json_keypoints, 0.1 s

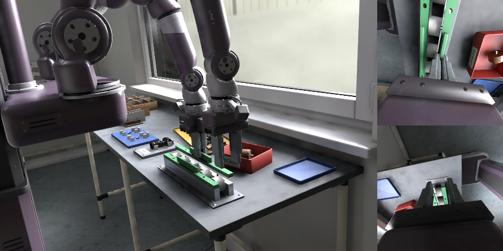R 328 -256 140, 0 0 -100, -100 0 0, 36. L 371 -44 87, 0 0 -100, 100 1 0, 7. Base. Camera -75 -867 434, 44 86 -27, 87 -47 -10
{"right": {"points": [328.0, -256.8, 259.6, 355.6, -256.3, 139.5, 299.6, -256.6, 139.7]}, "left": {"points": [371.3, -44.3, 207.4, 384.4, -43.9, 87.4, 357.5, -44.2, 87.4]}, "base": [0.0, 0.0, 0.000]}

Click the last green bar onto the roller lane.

{"right": {"points": [327.9, -256.9, 259.5, 355.5, -256.6, 139.5, 299.6, -256.7, 139.6]}, "left": {"points": [371.8, -42.8, 203.1, 381.6, -42.6, 83.1, 361.4, -42.8, 83.1]}}
